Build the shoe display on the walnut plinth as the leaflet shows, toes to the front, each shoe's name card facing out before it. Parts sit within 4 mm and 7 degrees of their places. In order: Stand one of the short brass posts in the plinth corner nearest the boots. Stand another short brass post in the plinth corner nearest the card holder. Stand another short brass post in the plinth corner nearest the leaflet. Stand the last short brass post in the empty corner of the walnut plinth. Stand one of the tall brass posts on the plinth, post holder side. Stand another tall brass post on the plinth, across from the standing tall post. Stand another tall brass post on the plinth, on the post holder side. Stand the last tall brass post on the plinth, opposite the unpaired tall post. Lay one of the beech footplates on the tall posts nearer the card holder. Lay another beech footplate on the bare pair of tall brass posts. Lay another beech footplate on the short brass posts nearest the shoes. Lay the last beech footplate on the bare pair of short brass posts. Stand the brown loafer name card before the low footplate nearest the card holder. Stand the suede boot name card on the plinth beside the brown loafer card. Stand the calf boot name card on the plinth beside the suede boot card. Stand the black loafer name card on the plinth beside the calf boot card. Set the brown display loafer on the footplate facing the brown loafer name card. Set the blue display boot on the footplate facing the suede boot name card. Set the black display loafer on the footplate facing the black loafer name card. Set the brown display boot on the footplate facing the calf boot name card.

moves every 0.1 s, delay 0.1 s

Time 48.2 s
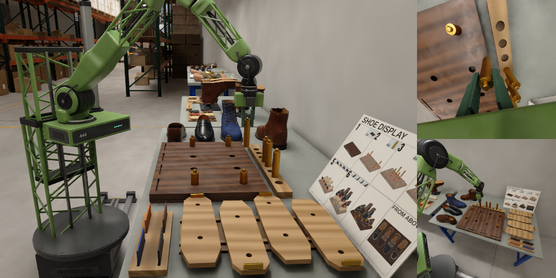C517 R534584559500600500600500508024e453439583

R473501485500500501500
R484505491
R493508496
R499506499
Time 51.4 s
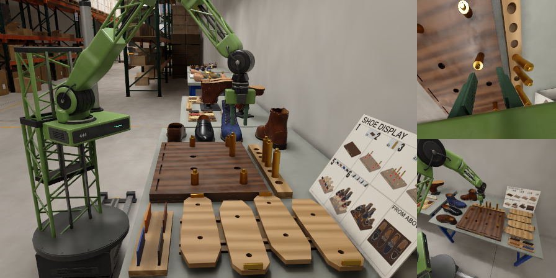C517 R533579551500600500600500508040e452438580

R546500489
R545501489
R537503491
R527508493
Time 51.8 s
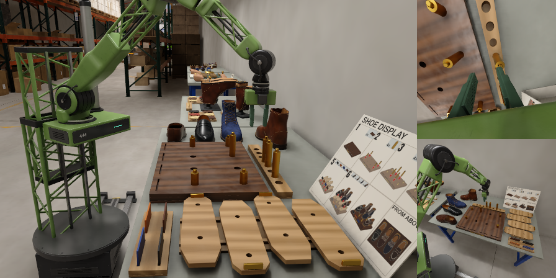C517 R551579547499600501600501508040e462449578

R517512496
R508513498
R502510499
hold
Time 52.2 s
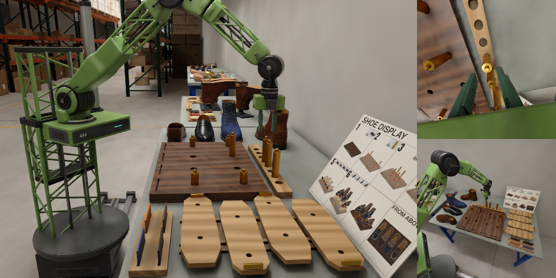C517 R556584546499600501600501508040e467454576

hold
R500500500
hold
R500503500
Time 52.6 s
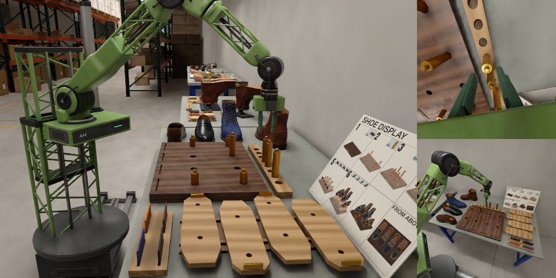C517 R556584546500600500600500508040e467454576

R500509500
R501518500
R500527500
R500529500
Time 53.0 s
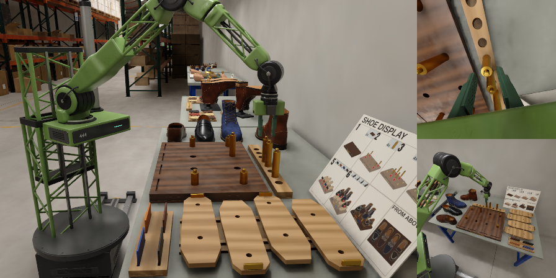C517 R556591546500600500600500508040e469458575

R500524500
R500514501
hold
R500501500
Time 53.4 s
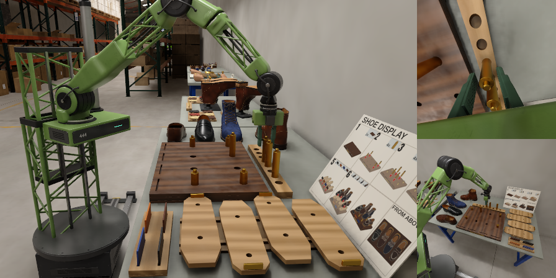C517 R556599546500600500600500508040e472461575

hold
hold
R500500500500500500476
hold
hold
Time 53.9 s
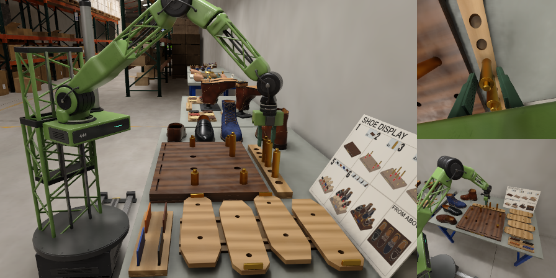C517 R556598546500600500600500508032e472461575

hold
hold
hold
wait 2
R500494500
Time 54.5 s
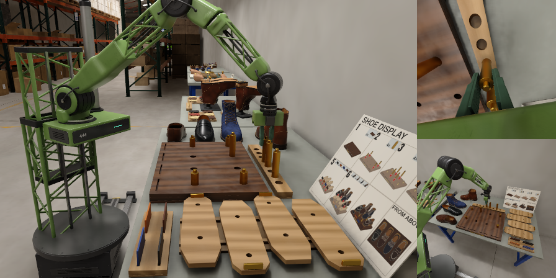C517 R556598546500600500600500508024e472461575

R500485500
R500472500
R499462500
R492453500
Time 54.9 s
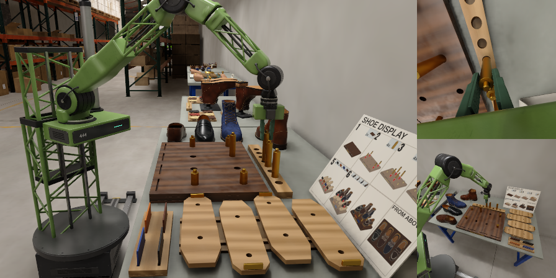C517 R556588546500600500600500508024e468456576

R484451501
R475455502
R466461503
R458470503
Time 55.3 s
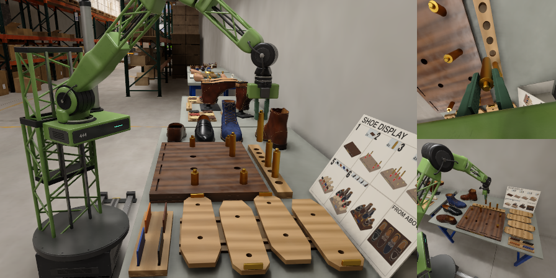C517 R545569546500600500600500508024e455441579

R452479503
R449490504
R447496504
R447500504
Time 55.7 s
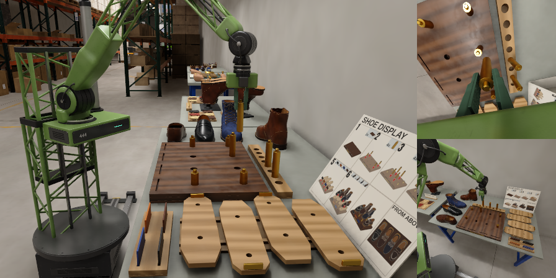C517 R521563548500600500600500508024e439428581

R447501504
R448507504
R450515503
R454524503
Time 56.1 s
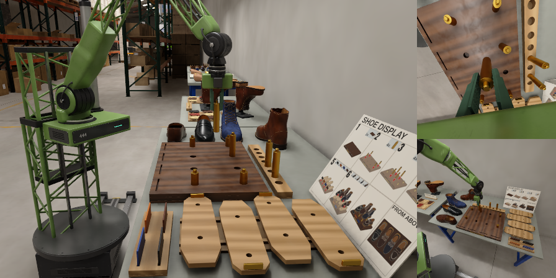C517 R499568549500600500600500508024e428420581

R459531503
R465536502
R472537501
R483529501
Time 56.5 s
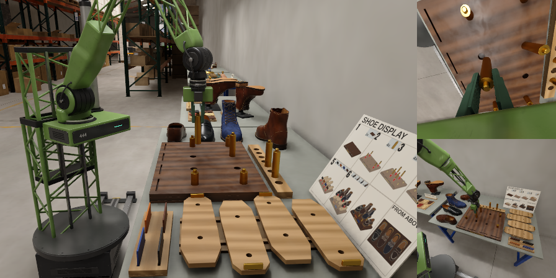C517 R486581550500600500600500508024e428422577

R492518501
R497508501
hold
hold
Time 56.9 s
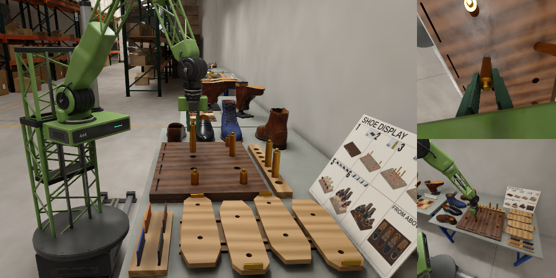C517 R484586550500600500600500508024e431424576

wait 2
R500505499
R499511499
R499512499
R500509500
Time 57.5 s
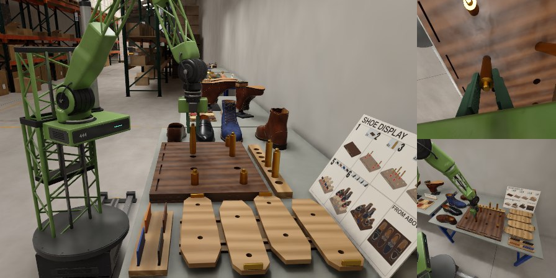C517 R484589550500600501600500508024e433426575

R500511500
R500515500
R500515500
R500511500
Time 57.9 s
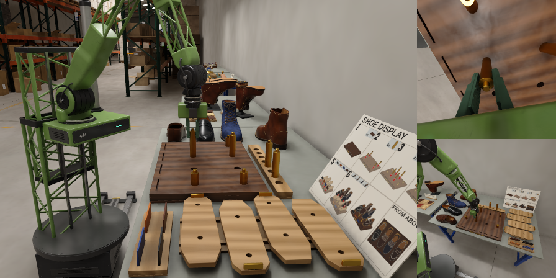C517 R484595550500600500600500508024e437429573

R499506500
hold
hold
hold
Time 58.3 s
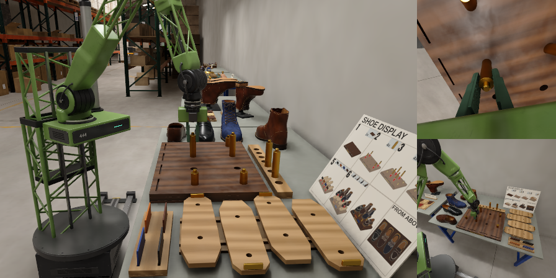C517 R484597550500600500600500508024e438430572

R500500500501500501516
hold
R500500500500500500500
hold
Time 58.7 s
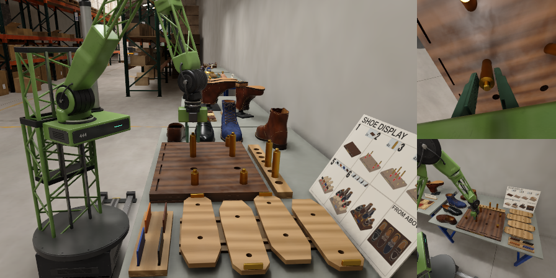C517 R484597550500600501600500508040e438430572

R500497500
R500491500
R500480500
R500469500
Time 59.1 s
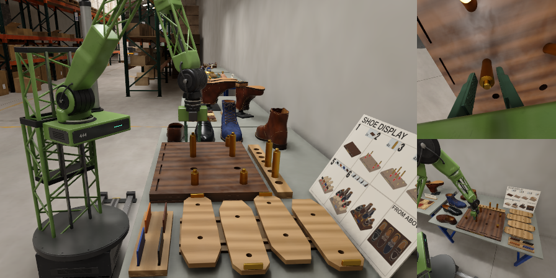C517 R484594550500600501600500508040e435427573

R503466499
R509472498
R520483495
R533493492
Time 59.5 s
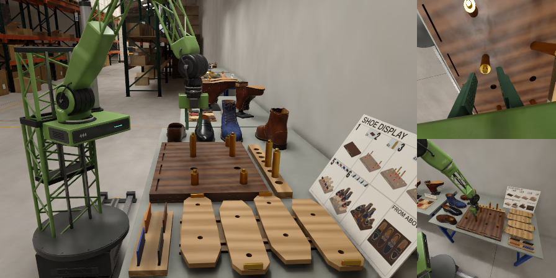C517 R488581549500600501600500508040e429422577

R543499490
R550501489
R552500488
R552501487
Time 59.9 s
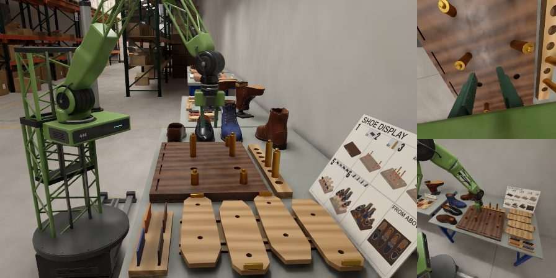C517 R505580545500600501600500508040e439430575

R552500487
R553500487499500499500
R553501488
R553501488
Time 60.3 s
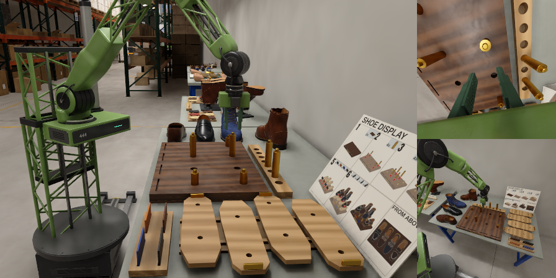C517 R528581540500600501600500508040e452441573

R551500488
R549500488
R541501490
R531504492
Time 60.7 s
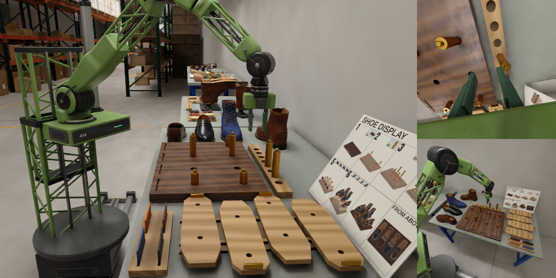C517 R550580535500600500600500508040e463453570

R518506496
R508510498
R502509500
R500505500
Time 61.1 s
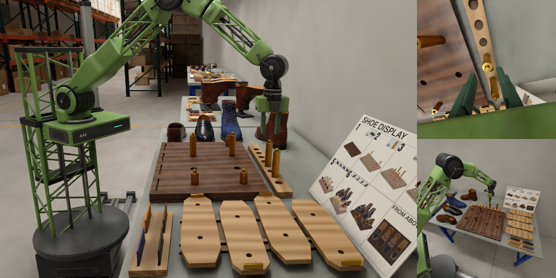C517 R556584533500600500600500508040e467458569

hold
hold
hold
R501506500
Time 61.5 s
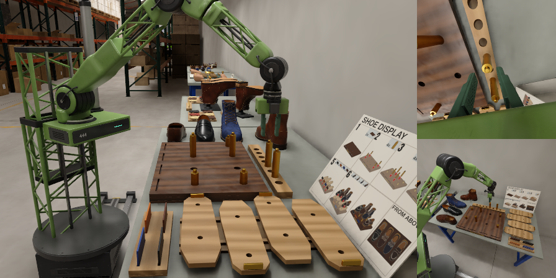C517 R556584533500600500600500508040e467458569

R501514500
R501524500
R500528500
R500526500
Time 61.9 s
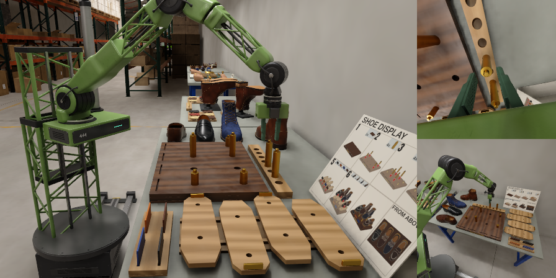C517 R557593533500600500600500508040e470462568

R500520500
R500509500
hold
hold
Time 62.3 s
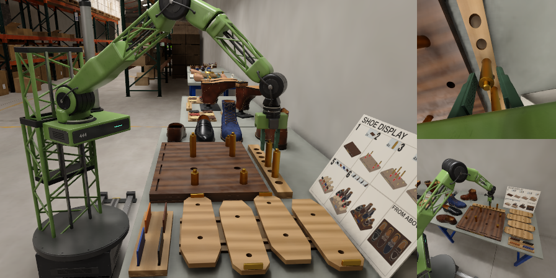C517 R557598533500600500600500508040e471465567

R500500500500500500476
hold
hold
hold
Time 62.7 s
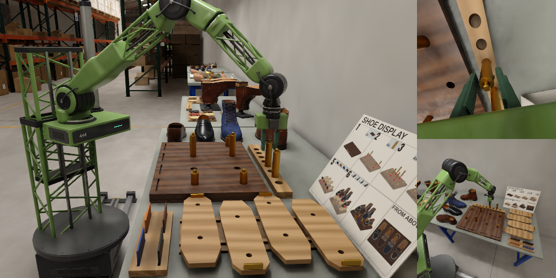C517 R557598533500600500600500508025e471465567

hold
hold
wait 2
R500494500
R500487500
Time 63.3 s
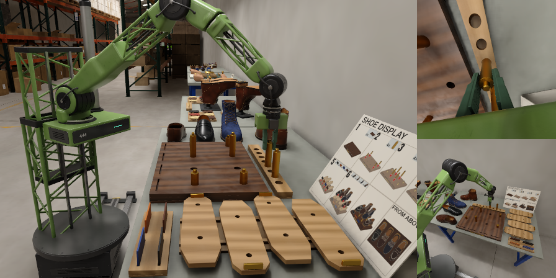C517 R557598533500600500600500508024e471464567

R499476500
R497469499
R489470496
R480479492
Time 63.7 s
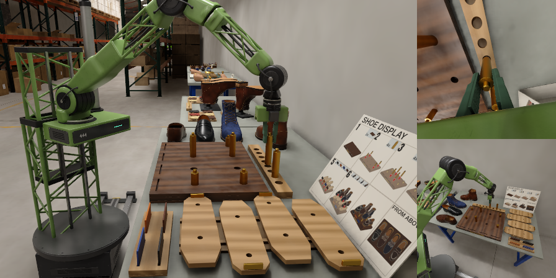C517 R556588533500600500600500508024e466458568

R469489487
R460496484
R456499482
R456500482
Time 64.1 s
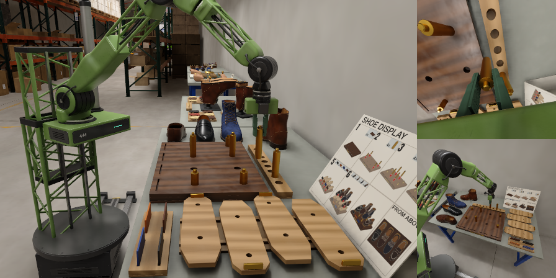C517 R541584527501600500600499508024e457449565

R463500485
R472501489
R485505494500500501500
R493508497
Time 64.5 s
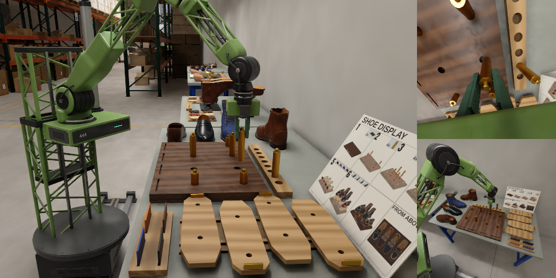C517 R527584521500600500600499508024e450444561

R498507499
hold
hold
hold
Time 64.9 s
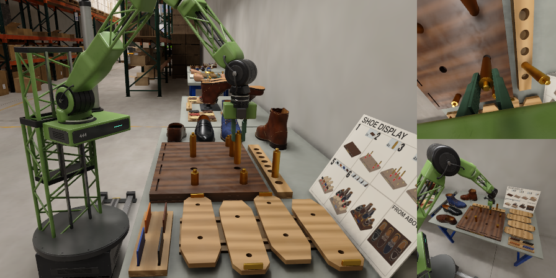C517 R526586521500600500600500508024e451445561

R500506500
R500512500
R500513500
R500509501
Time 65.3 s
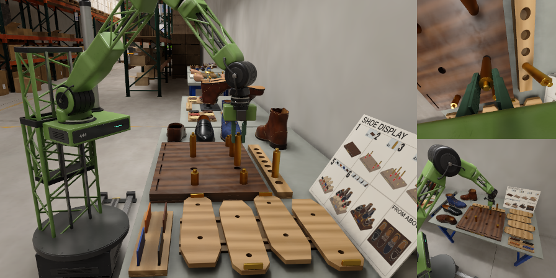C517 R526590521500600500600500508024e452447560

R500510501
R500514500
R500515500
R500512500
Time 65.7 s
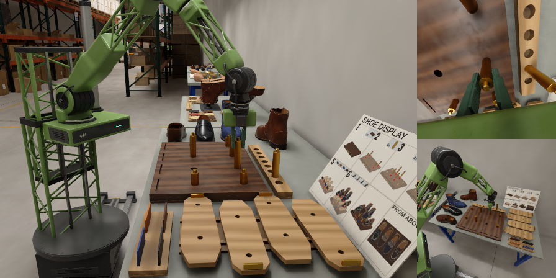C517 R526595521500600500600500508024e455450559

R500506500
hold
hold
R500501500500500500516
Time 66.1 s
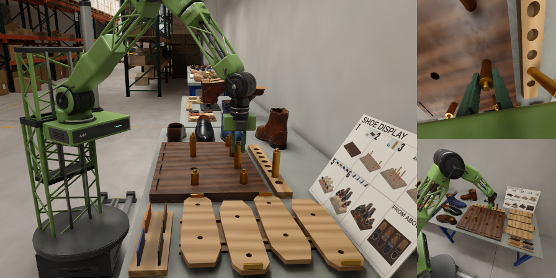C517 R526597521500600500600500508024e455451559

hold
hold
hold
R500497500
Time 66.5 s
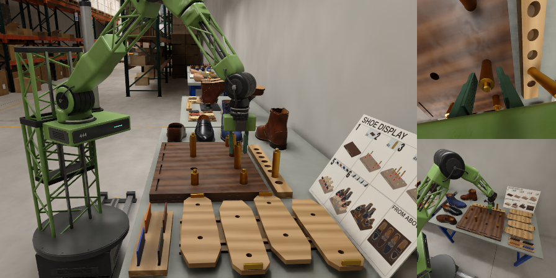C517 R526597521500600500600500508040e455451559

R500491500
R500481500
R500471500
R502468499
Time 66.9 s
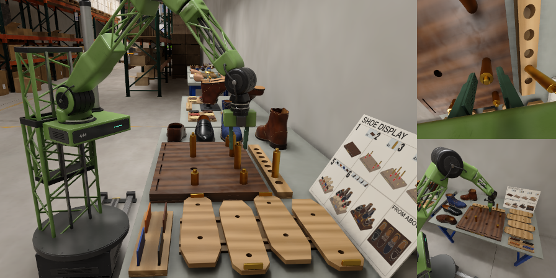C517 R526590521500600500600500508040e452447560

R505471498
R514480494
R525491490
R535499486
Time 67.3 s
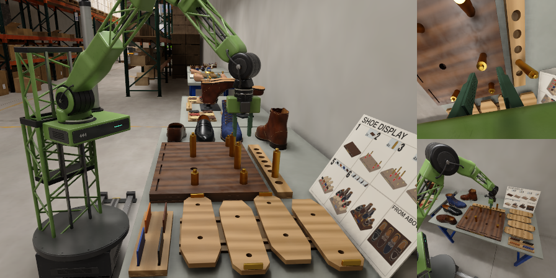C517 R534581518500600500600500508040e452446561

R543500483
R545500482
R544502482
R536502485
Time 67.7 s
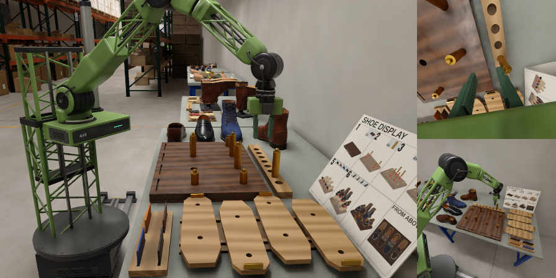C517 R551581511499600501600500508040e462459557

R526503490
R515506495
R507509498
R502510499
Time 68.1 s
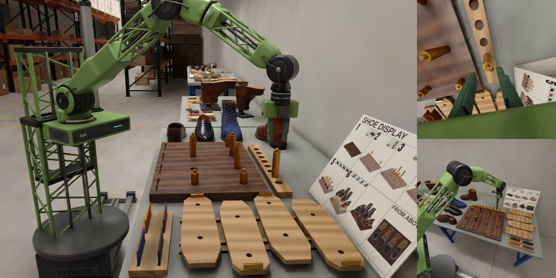C517 R558583508500600500600500508040e467467555

hold
hold
hold
hold
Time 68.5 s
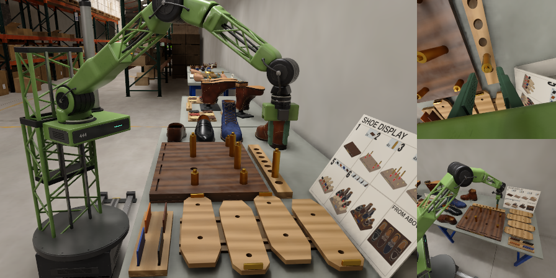C517 R558584508500600500600500508040e468467555

R500506500
R501514501
R501524501
R500529501
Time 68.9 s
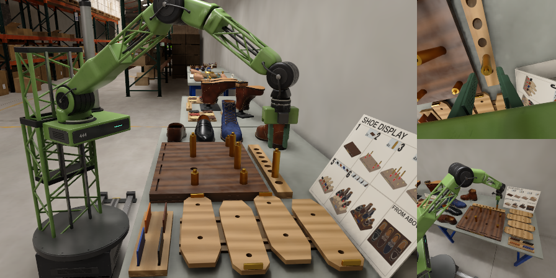C517 R559590508500600500600500508040e469470554

R500526500
R500519500
R500508500
R500503500
